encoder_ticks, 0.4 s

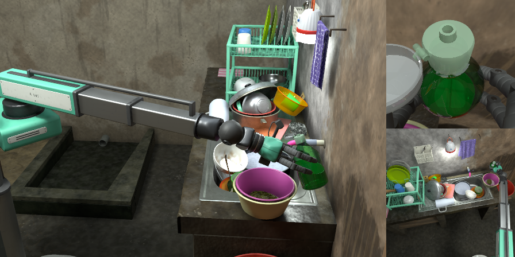R joints 68 198 217 42 -29 24, 541 -1000 202, 63 -69 -36, -61 -72 33, 68, tips 18 -43 146, 18 42 146, -18 41 146, -18 -42 146. Torso joints 758. Camera -441 -1666 883, 57 69 -44, 77 -64 -1
2820,198,217,2523,1723,2317,68,18,-43,146,18,42,146,-18,41,146,-18,-42,146,758

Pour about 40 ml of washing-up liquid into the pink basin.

2851,196,215,2629,1694,2029,54,18,-32,145,18,25,144,-18,22,143,-18,-24,144,758
